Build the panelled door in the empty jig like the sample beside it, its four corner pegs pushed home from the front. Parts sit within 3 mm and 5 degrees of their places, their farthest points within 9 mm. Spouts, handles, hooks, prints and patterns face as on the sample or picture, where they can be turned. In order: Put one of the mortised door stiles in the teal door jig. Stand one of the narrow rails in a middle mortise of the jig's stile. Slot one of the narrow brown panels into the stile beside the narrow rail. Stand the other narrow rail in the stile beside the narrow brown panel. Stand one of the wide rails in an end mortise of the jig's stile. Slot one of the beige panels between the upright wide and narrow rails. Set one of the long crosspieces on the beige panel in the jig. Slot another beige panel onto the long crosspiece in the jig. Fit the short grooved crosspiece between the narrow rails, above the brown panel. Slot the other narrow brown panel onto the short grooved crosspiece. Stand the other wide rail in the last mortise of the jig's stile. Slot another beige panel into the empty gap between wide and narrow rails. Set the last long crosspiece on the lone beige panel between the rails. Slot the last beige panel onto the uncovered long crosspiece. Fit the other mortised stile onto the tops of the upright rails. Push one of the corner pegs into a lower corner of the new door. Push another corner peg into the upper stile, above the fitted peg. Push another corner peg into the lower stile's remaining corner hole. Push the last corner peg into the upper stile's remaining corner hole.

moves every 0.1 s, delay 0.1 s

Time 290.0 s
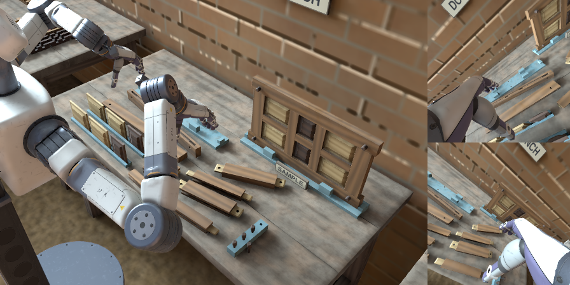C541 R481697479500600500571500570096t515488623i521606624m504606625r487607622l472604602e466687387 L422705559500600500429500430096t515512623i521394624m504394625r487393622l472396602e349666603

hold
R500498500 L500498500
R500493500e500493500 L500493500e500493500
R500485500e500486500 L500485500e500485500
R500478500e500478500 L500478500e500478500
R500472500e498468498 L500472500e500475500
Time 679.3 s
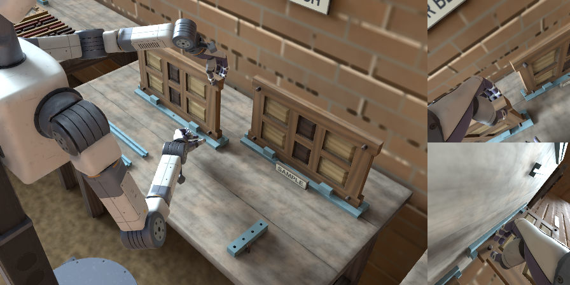C541 R483762543572528564430537562023t515528624i524565625m506566626r490540566l479539559e451733419 L499706560510599490429500430021t516473625i521436625m504436625r488436621l473437609e396675562

R514496461501514516500
R515495461501514517500
R515496461501513516500
R515496462501513516500
R515496462501513517500e489496479
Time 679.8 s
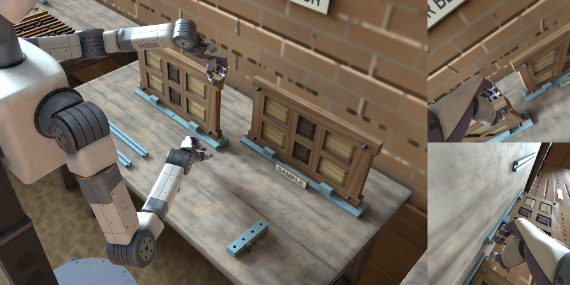C541 R490761523573548548438517577023t515528624i524565625m506566626r490540566l479539559e446732405 L499706560510599490429500430021t516473625i521436625m504436625r488436621l473437609e396675562

R515495462501513517500
R515496461501514516500
R516496461501514516500
R516496461501514516500
R516496461501513517500
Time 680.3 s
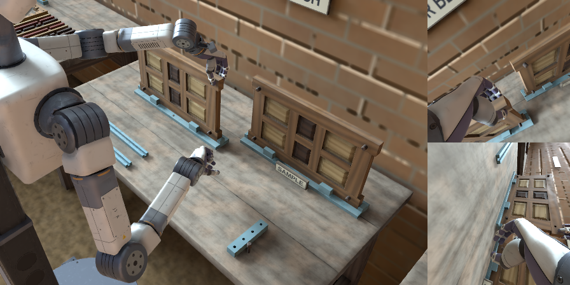C541 R497760504566567533455501589023t515528624i524565625m506566626r490540566l479539559e442729395 L499706560510599490429500430021t516473625i521436625m504436625r488436621l473437609e396675562

R515497461501513517500e497492482
R516496461501513516500e497492483
R516496461501513516500e497492484
R516497461501513516500
R516497461501513517500
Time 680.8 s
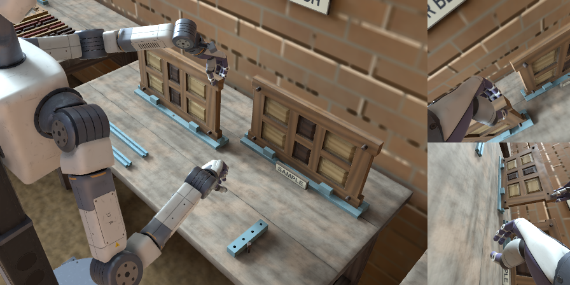C541 R505759484551583522477489597023t515528624i524565625m506566626r490540566l479539559e441725385 L499706560510599490429500430021t516473625i521436625m504436625r488436621l473437609e396675562

R517497460500513517500
R517497460500513517500
R517497460501513516500e501492489
R516497461501513516500
R517497460501514516500
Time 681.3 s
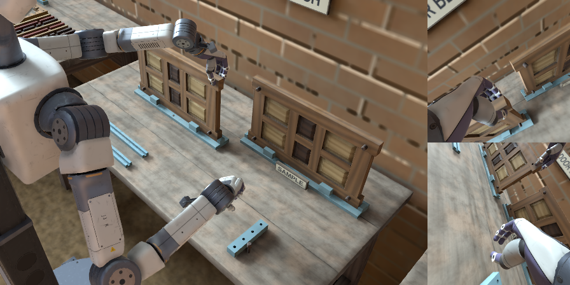C541 R512758465529595514502485599023t515528624i524565625m506566626r490540566l479539559e442720378 L499706560510599490429500430021t516473625i521436625m504436625r488436621l473437609e396675562

R517497460500514517500
R517498460500513517500
R517498460501513517500
R516499461501512516500
R514503466500511514500
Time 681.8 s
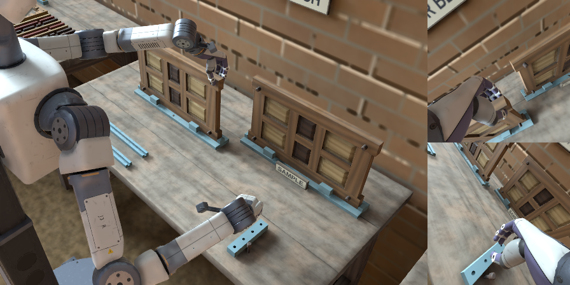C541 R520756445504599511528488595023t515528624i524565625m506566626r490540566l479539559e445715373 L499706560510599490429500430021t516473625i521436625m504436625r488436621l473437609e396675562

R511508473500508511500
R506511485500505506500
R502511494
R500508499
R500504500
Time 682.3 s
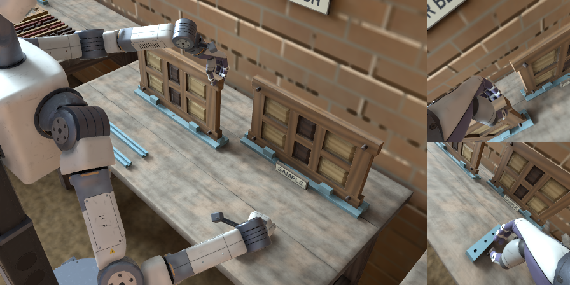C541 R524760435490599512541493591023t515528624i524565625m506566626r490540566l479539559e447713372 L499706560510599490429500430021t516473625i521436625m504436625r488436621l473437609e396675562

hold
hold
hold
R500502500
R500505500
R500510500
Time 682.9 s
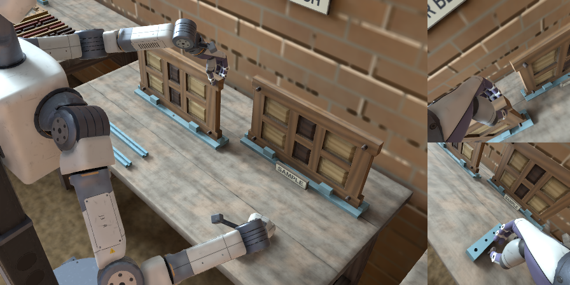C541 R524761435490599512541493591023t515528624i524565625m506566626r490540566l479539559e447714372 L499706560510599490429500430021t516473625i521436625m504436625r488436621l473437609e396675562

R500513499
R501511499
R501508500
hold
hold
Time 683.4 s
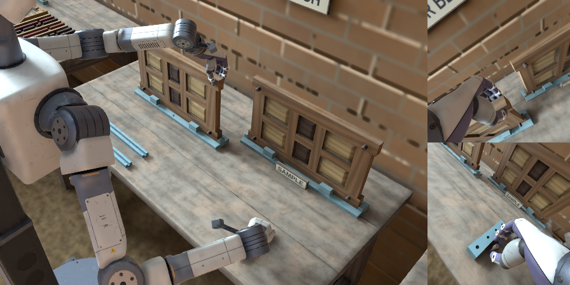C541 R524766434490599512541493591023t515528624i524565625m506566626r490540566l479539559e447715374 L499706560510599490429500430021t516473625i521436625m504436625r488436621l473437609e396675562

hold
Rt500506500i500496501m500494500
hold
Rt500505500i500495500m500494500
Rt500505500i500493500m500494500
Rt500504500i500493500m500494500
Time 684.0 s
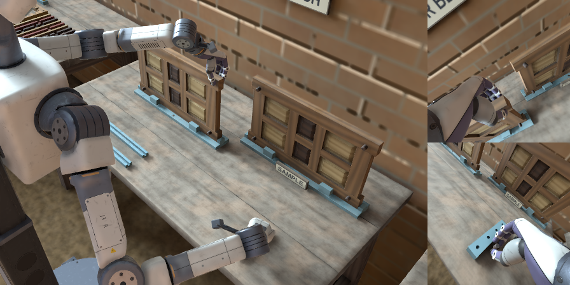C541 R524766435490599512541493591012t515533624i524561626m506559626r490540566l479539559e447715374 L499706560510599490429500430021t516473625i521436625m504436625r488436621l473437609e396675562

Rt500501500i500493500m500499500
Rt500502499i500497499m500498499
Rt501509497i499497498m500495497r500500499l500500499
Rt501513496i499496498m500493497r500500497l500500497
Rl501500497
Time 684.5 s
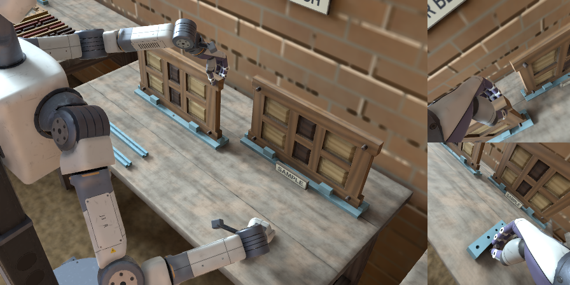C541 R524766435490599512541493591006t515535624i524555625m506557626r490540565l479539559e447715374 L499706560510599490429500430021t516473625i521436625m504436625r488436621l473437609e396675562

Rr500500497
Rr500500497l501501498
Rl500500498
Rr500500497l500500498
Rl500500498
Rr500501497l500501498
hold
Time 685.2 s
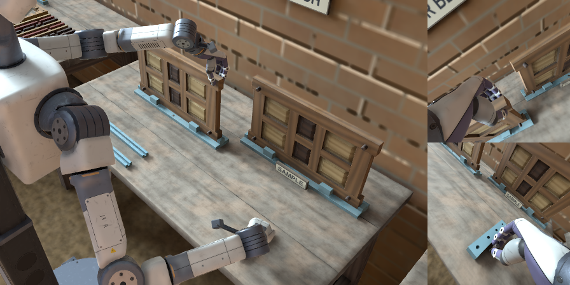C541 R524766435490599512541493591005t515535624i524555626m507557626r491540559l479540553e447715374 L499706560510599490429500430021t516473625i521436625m504436625r488436621l473437609e396675562

hold
R500496500r499501499l500501499
R500490500
R499480500
R498473503500499498500r500501499l500501499
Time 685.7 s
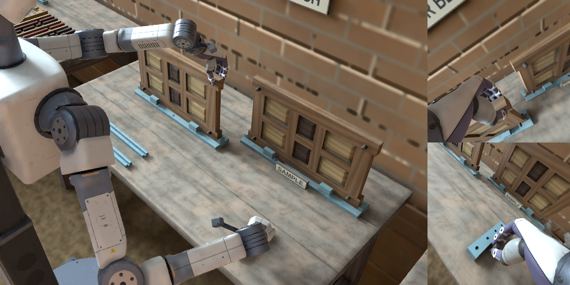C541 R524764435490599512541493591005t515535624i524555626m507557626r490542557l478541552e447715373 L499706560510599490429500430021t516473625i521436625m504436625r488436621l473437609e396675562

R495471511499497495500
R491474520498494492500
R487478530497491488500
R484481536496489485500 Lt500485496i499505499l499502499
R482484540496488484500
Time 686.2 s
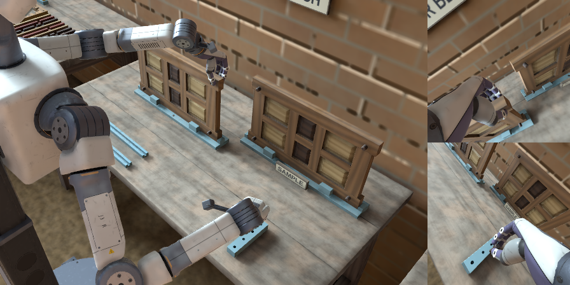C541 R520751443502600509532491594005t515535624i524555626m507557626r490542556l478542551e447712371 L499706560510599490429500430021t516473625i521436625m504436625r488436621l473437609e396675562

R482484540496488484500e502505506
R482484540496488484500e504506508
R482484539496488484500e506506509
R482485539496488484500
R482485539497488484500
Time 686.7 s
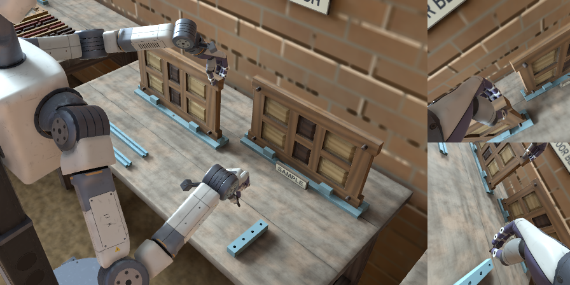C541 R512743462528596505510493599005t515535624i524555626m507557626r490542556l478542551e449714374 L499706560510599490429500430021t515472625i521436625m504436625r487436621l472437609e396675562

R482485538498488484500
R483485537498487484500 Ll501501500
R483486537498487484500
R483486537498487484500e511509520
R483487536498488484500
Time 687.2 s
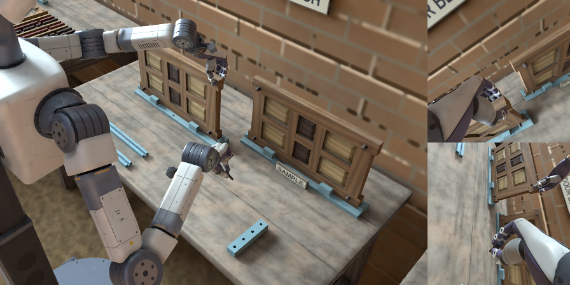C541 R505736481552585509487497599005t515535624i524555626m507557626r490542556l478542551e454717380 L499706560510599490429500430021t515472625i521436626m504436625r487436621l473437609e396675562

R484487535499487484500
R484487535499487484500
R484487534500487485500
R485488534500487485500t501513496i498495498m499492496
R485488534500486484500t501511496i498496498m499493496
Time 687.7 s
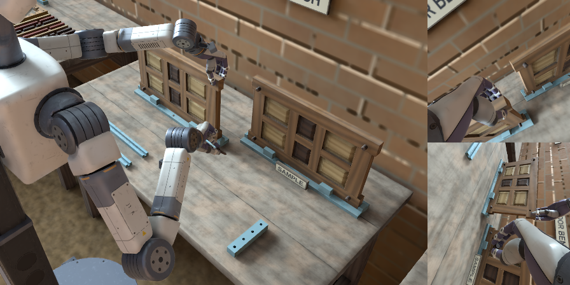C541 R497729498569569521467505594005t515535624i524555626m507557626r490542556l478542551e460721391 L499706560510599490429500430021t515472625i521436626m504436625r487436621l473437609e396675562

R486489533500486484500t501513496m499492496e508506522
R485489533501486485500t501514495i499495498
R486489532501487485500t501515495i499494498
R486488532501487485500
R486488533501486485500
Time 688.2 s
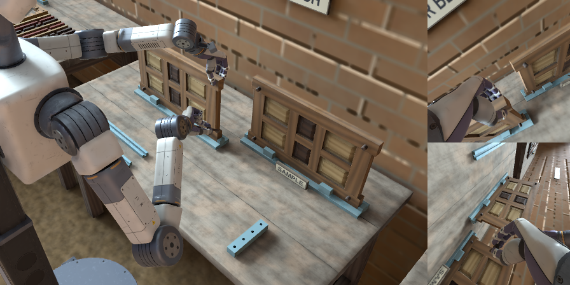C541 R490723515579549538449516585005t516536624i524555625m506556625r490542556l478542551e464724401 L499706560510599490429500430021t515472625i521436626m504436626r487436621l473437609e396675562

R487489532501486485500
R488489532501486485500
R487489532501486485500
R487489532501485485500
R488490532501486485500
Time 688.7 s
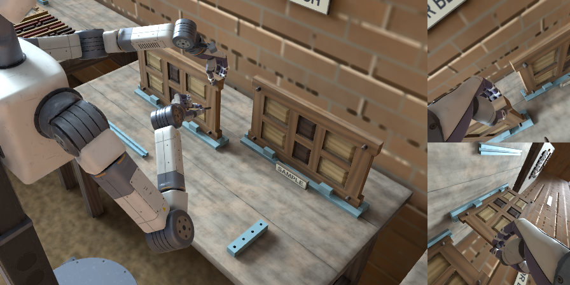C541 R484716532577528557437530571005t516536624i524555625m506556625r490542556l478542551e470723412 L499706560510599490429500430021t515472625i521436626m504436626r487436621l473437609e396675562

R491489532501487486500e514494523
R494490531501488488500e513493524
R501492529501491491500
R508495525500494494500t500512496i499495498m500493497
R511498519500497497500t500510497i499496499m500494498
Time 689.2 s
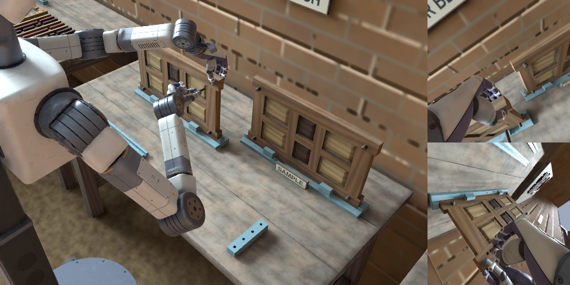C541 R481711547569511571431542559005t516536624i524555625m506556625r490542556l478542551e477720423 L499706560510599490429500430021t515472625i521436626m504436626r487436621l473437609e396675562

R510499512
R505500505
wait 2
R500500500
hold
R501500500500499500500
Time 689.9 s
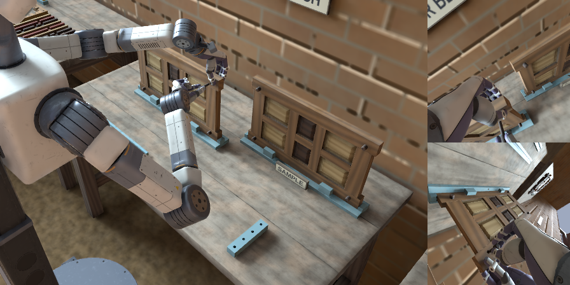C541 R484711552568510573431543558005t516536624i524555626m506557626r490542556l478542551e480717428 L499706560510599490429500430021t515472625i521436626m504436626r487436621l473437609e396675562

R502501501
R504501502499498500500
R505501503
R505500503
R504500503
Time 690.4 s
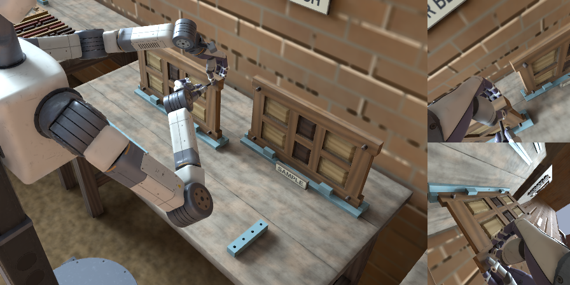C541 R485711553566511574430544556005t516536624i524555626m506557626r490542556l478542551e482716428 L499706560510599490429500430021t515472625i521436626m504436626r487436621l473437609e396675562

R503500503 L499500499
R502500502
R502500502 L499500498
R503499502t499512496i499495498m500492496 L499501497
R504499502t499514496 L498501497i500506498m501507497l500501500
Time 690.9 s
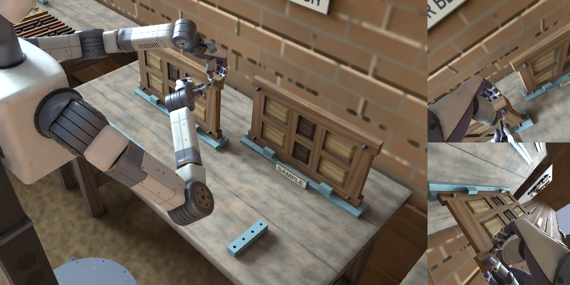C541 R486711554566511574430544556005t516536624i524555626m506557626r490542556l478542551e482715429 L499706560510599490429500430021t515472625i521435626m504436626r487435621l473436609e396675562

Rt499514495i499494498
Ri499495498m499492496
hold
Rm499491496
Rt500510497i499496499m500493497
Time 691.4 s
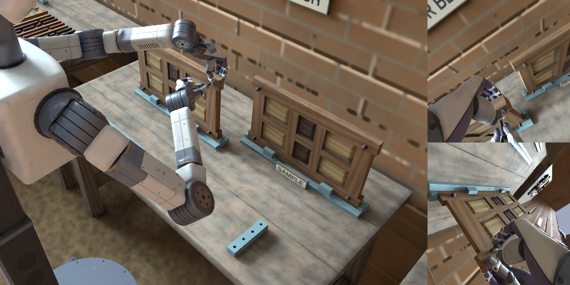C541 R487711554566511574430544556004t515536624i524555625m506557625r490542556l478542551e482715429 L499706560510599490429500430021t515471625i521435626m504435626r487435622l473436609e395675562

R501500501t500503499i500499500m500498499 L500500499
R500500500500500500500t500499500i500501500m500501500 L501500500
Rt500497500i500503500m500503500
R500500500t500495500i500505500m500505500 L500499500
R498499498499501501500t500494500i500509500m500506500r500500503l501498502
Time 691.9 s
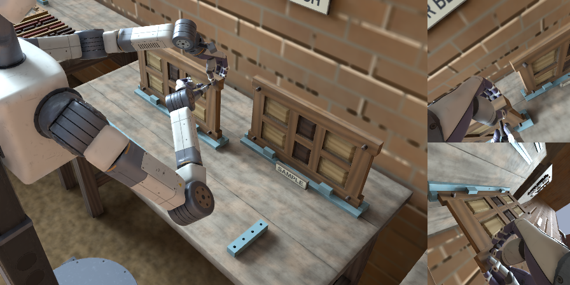C541 R487711554566511574430544556009t515534624i525557626m506559625r490542556l478542551e482715429 L499706560510599490429500430021t515472625i521435625m504436625r487435621l473436609e396675562

R496498496498503502500t500496500i499506500r500499504l500499503
R495497495498504502500t500499500m500502500r500500505l500498506
R495497495498504502500r500500504l500499504
R497498496498503502500r500500503
Rl501500502
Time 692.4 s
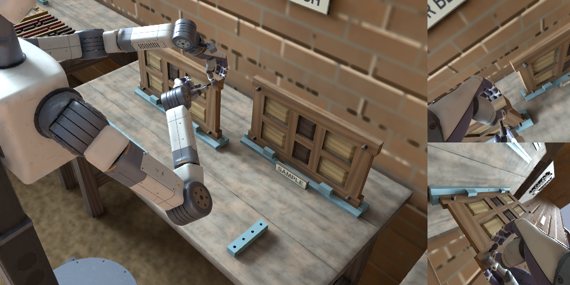C541 R485710552569515571431543558019t515530624i524564626m506564626r490542562l478540557e481716430 L499706560510599490429500430021t515472625i521436625m504436625r487436621l473436609e396675562

Rr500500502
Rl500500502
hold
Rr500499501
hold
R499500501r500499501
Rr500499501
hold
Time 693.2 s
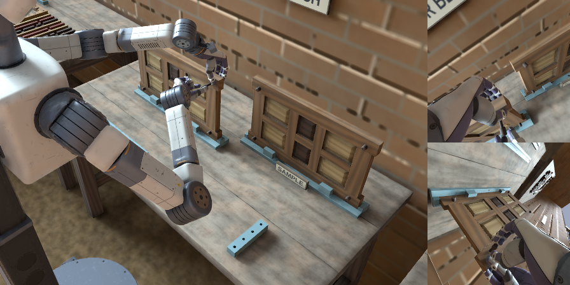C541 R485710552570517570431543558019t515530624i524564626m506564626r490541565l478539559e481716430 L499706560510599490429500430021t515472625i521436625m504436625r487436621l473436609e396675562

hold
R499500500501500499500t500504500i500495500m500494500
R499499500
Ri500494500m500494500
Rt500504501i500494500m500494500
Ri500494500m500494500
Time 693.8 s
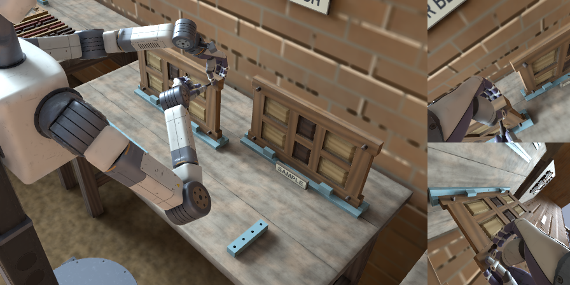C541 R484710552570515570432543559010t515533624i524559626m506559626r490540566l478539559e480717430 L499706560510599490429500430021t515472625i521436625m504436625r487436621l473436609e396675562

Rt500505500i500494500m500494500
Rt500507499i500500499
Rt500507498i499496498m500497498
R501499500t500508497i499495498m500496497r500500498l501500498 L499500498
R502499501m500497498r500500497 L499500497
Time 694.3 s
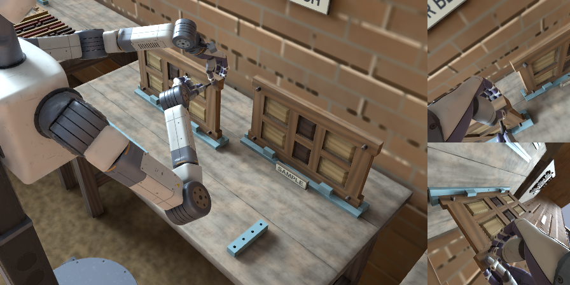C541 R484710552570515570432543559000t516539625i524553625m506551626r490540566l478539559e480717430 L499706560510599490429500430021t515472625i521436625m504436625r487436621l473436609e396675562

R505499503r500500497l501500497 L498501495
R509498506501501499500r500500497 L497501494
R510498507t500505499r500500497l500500498 L497502494499500501500
R510498507t500506498l500501498 L498502494t501488496i500508498l501503499
R511499508t501507498i498495499m500497499r500501498 L498502494
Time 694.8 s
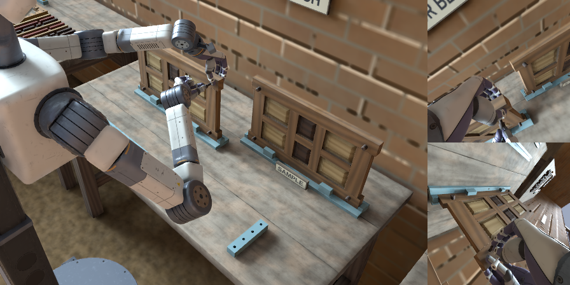C541 R486710553570515570432543559000t515541623i524552625m506550624r490540561l479540556e481716431 L499706559510599490429500430021t515470624i521434626m504434626r487434622l473435610e395675562

R511499508t501508497i498495498l500501498
R510498507t501509497i498494498m499496498r500501498 Lt501489497m500510496l500502499
Rt501510496i498494497l500501498
Rt501511496i498493497m499496498r499501498
hold
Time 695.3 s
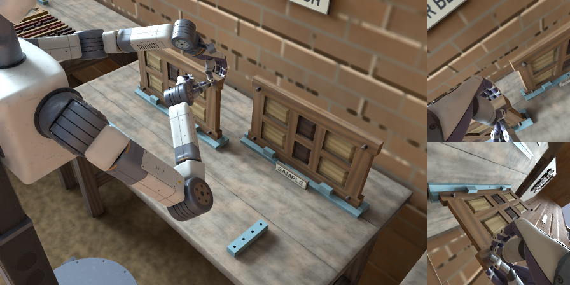C541 R488710555570515570432543559000t515542623i524552626m506549624r490541559l478541553e482716432 L498706559510599490429500430021t515470624i521433626m504433626r487433622l473434609e395675562

hold
R507498505t502514495i498491497m500495497r500501499 Lt502481494i499514496m500513495r501506498
R509498507t502515494i498491496m500494497r500501500 Lt503472489i499520494m501516494r501507498
R511498509t502516493i497490496m500494496r500500501l500499501 L497502493t504472488m501516494l501503500
R513498509t502516493m499493496 L497503492i499520493
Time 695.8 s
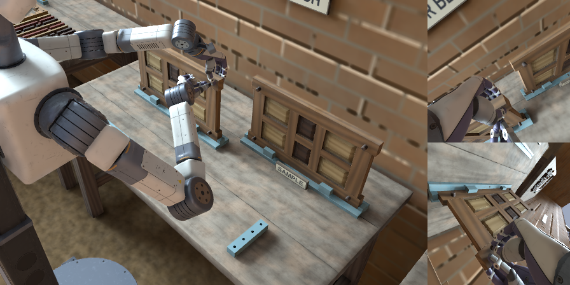C541 R488710555570515570432543559000t516543623i525552625m506549624r490542557l478542552e482715433 L498706559510599490429500430020t515469624i521434626m504434626r488433622l473434609e395675562

R514497509t502517492i496489495 L496503490e499500501
R514497508 L495504489498501501500t503470487m500513496r500505499l499502500
R515496508501501498500t502518492i497487495m500492496l501500500 L494505486t503471487i500521493
R517496509501502497500t503519491i497486494 L493506485497500502500
R517496509 L495506487r501507498l500503499
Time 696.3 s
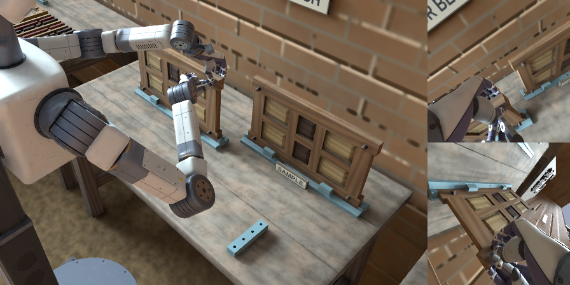C541 R490710557570516570431543558000t516545622i525553626m505547623r490542558l478541553e483714434 L498706558511599491428501431020t515464623i520429626m503429627r487429623l472430610e394675563

R516497508t502520490m500493496r500500499 L497505491
R513499506501501499500e499500505 L500504496498499502500t503476488m502519494r501508498l501504499
R508500504t502520490i494486494m501495497l500501499 L502502500
R504501502500500499500t501512494i495490495m501502499r500500501l500500501 L502501501499499501500
R500501500500500500500t500496500i497502499m502513503r500498503l501498503 L502500501r500506498l500502500
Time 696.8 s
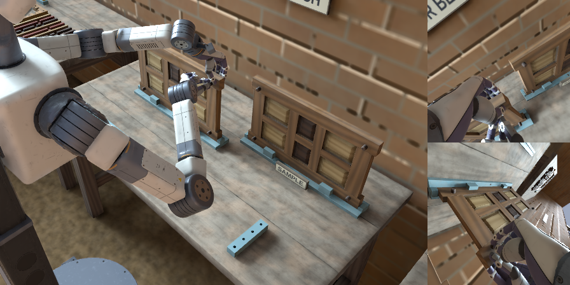C541 R490709557570515570432543559000t516547621i527553626m504542621r490542558l478541552e482715435 L498706559510599490428500430020t516465623i521430626m504430627r488430622l473430609e395675562

R497501498t500484503i498509500m501518504r500499506l501498506 L502500501
R494501497t499482503i499511500l500499503 L501500501499499500500t503471487i500520494m500513496r500503499
R492501494500499500500t498486503m501512503r500500504l500500502 Ll500501500
R491500492i499504500l500500502
R494500494i499500500r500500502 Lt504469486l500501500
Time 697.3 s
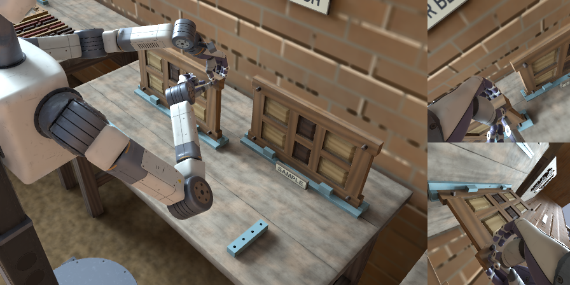C541 R488710555570516570431543559018t515531624i525564625m506562625r490540564l479539557e481716433 L499706560510599490429500430020t516468624i522433626m504433627r487432621l473432609e395675562

hold
Rr500500501
L501499500
hold
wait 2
R497499497t500498500i500502500m500502500 L497502502
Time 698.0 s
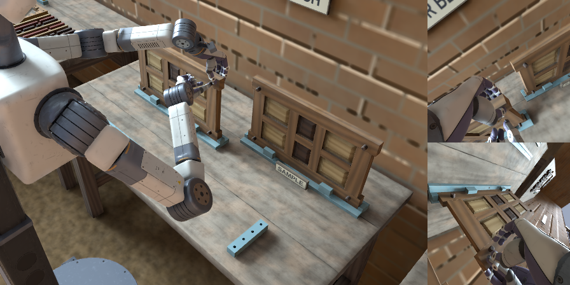C541 R487710554570516570431543558019t515530624i524564625m506564625r490540566l479539559e481716432 L499706560510599490429500430020t516467624i522433626m504433627r487432621l473432609e396675562

R494497494 L495504504500499501500
R489495489 L492506507
R486493486 L491507509500498502500
R486494488 L492507510
R489496492 L494507509
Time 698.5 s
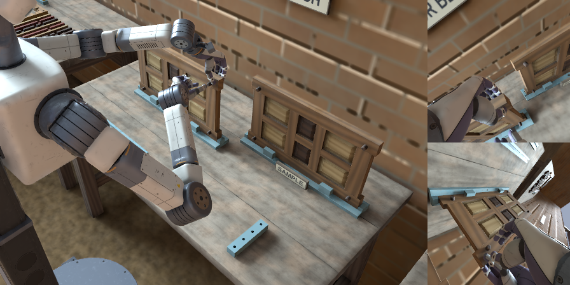C541 R483708549570516570431543558023t515528624i524566625m506566625r490540566l479539559e481716430 L498706560510599490429500430020t517467624i522433626m504433627r487432621l473432609e394675563

L497505505
L499503502500499501500t501469485r500501500l500501500
R499500502 L500501500
L500499500500500500500
L500499500
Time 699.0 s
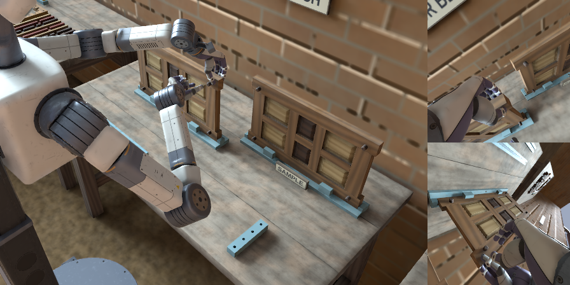C541 R481707548570516570431543558023t515528624i524566625m506566625r490540566l479539559e480717429 L498706560510599490429500430020t517467623i522433626m504432627r487431622l473432609e395675563

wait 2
Lt501484494i499510497m500506498
Lt501500500i500501500m500501500r500501500l501500500
Lt500502500i500498500m500498500r500498500l500498500
Lt500503500i500496500m500496500r500495500l500495500
Lt499510500i500491499m500491499r500490500l500490500
Lt499511500i500493499m500493499r500494500l500494500
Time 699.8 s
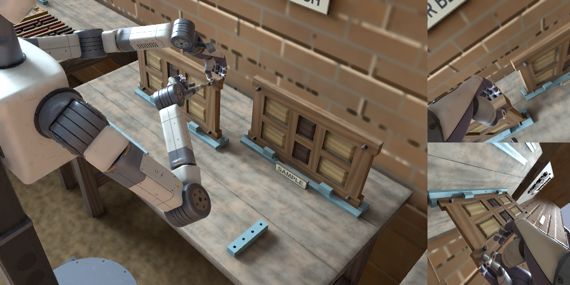C541 R481707548570516570431543558023t515528624i524566625m506566625r490540566l479539559e480717429 L498706560510599490429500430025t516470624i522430626m504430627r487429622l473430609e395675563

Lt499508501i499497500m500497499r500499500
Li499501500m500501500
Lm500502500
Ll500499500
hold
hold
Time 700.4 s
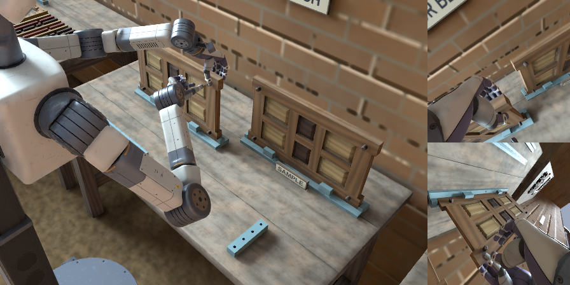C541 R481707548570516570431543558023t515528624i524566625m506566625r490540566l479539559e480717429 L498706560510599490429500430041t515481625i521425626m504426626r487425622l473423609e395675563

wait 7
R501501495t500494500i500506500m500506500 L500497500
R502503488t500486500i500514500m500514500 L500493500
R504506476i500512500 L501485500
R505508466 L500479500t500505500i500496500m500495500r500495500l500495500
R506509460m500502500 L495475497e499486505
R505509460e498491453 L488474492
